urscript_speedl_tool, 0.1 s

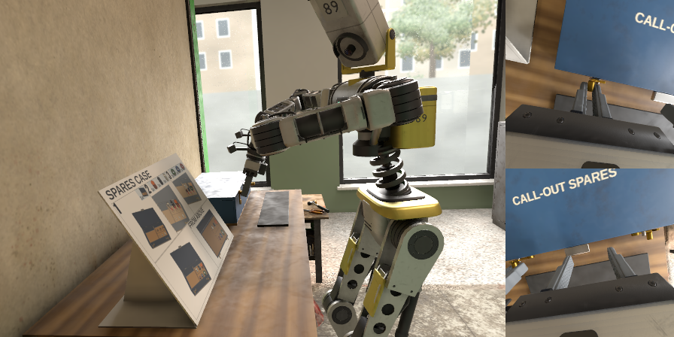R -25 281 1309, -31 95 3, 10 0 99, 64. L -46 306 1145, -34 94 3, 10 1 99, 11. Base. Camera 403, -1 19 98, 100 6 0

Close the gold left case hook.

speedl(in_tool([-0.033, 0.204, 0.005, 0.00, 0.00, 0.00]), a=5) # right
rq_move(181) # right
speedl(in_tool([0.055, 0.039, -0.060, 0.00, 0.00, 0.00]), a=5) # left
rq_move(203) # left
set_base([0.000, 0.000, 0.00])
